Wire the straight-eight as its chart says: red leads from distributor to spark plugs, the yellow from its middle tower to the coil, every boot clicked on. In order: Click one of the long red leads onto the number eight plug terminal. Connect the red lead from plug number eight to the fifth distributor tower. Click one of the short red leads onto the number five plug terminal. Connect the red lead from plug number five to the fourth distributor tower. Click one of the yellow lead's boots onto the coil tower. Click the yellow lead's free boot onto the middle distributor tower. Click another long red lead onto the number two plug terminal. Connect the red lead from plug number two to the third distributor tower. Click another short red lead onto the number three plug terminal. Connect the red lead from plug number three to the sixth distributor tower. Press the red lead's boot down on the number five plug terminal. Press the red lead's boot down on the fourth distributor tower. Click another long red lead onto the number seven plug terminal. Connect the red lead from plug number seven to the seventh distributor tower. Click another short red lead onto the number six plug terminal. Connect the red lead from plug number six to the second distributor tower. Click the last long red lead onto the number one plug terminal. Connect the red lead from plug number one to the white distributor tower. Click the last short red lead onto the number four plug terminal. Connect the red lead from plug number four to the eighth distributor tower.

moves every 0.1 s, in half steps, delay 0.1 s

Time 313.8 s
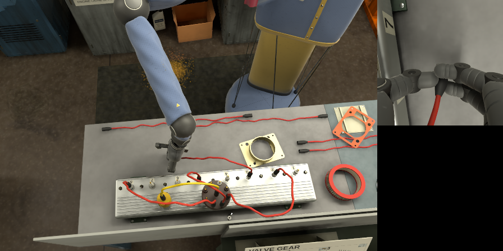C566 R472826354478597495510507599000t500486658i515501656m485517661e450690447

hold
Rt500506498m500485491
hold
hold
R499498504
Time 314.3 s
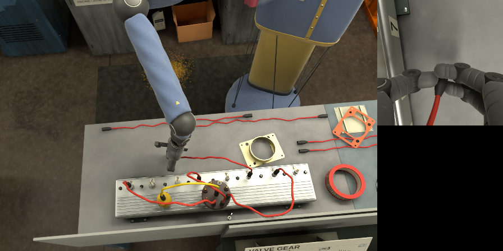C566 R472822354478597495510507599001t500486658i515501656m485516661e450688447

R500496503
R504486501497502497500t500508497i500498500m500483491
R511470500494504495500
R521444495488508492500e496482510
R529422492484510488500e489474523
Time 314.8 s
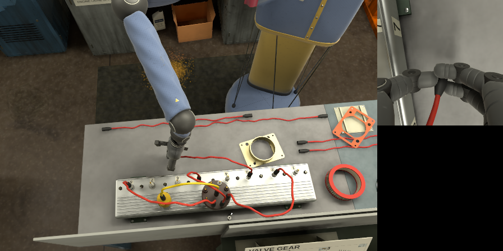C566 R473819354480598494512509599000t500486658i515500656m485516661e448687450

R534406491481512485500e485476530
R535404489483512484500t500509496i500499499m500482490e487480529
R533404482484510485500t500511494i500497497m500481488e492480520
R530408474484506488500t500514493i500495497m500479487e499478510
R527410460486500492500t500513493e511476488
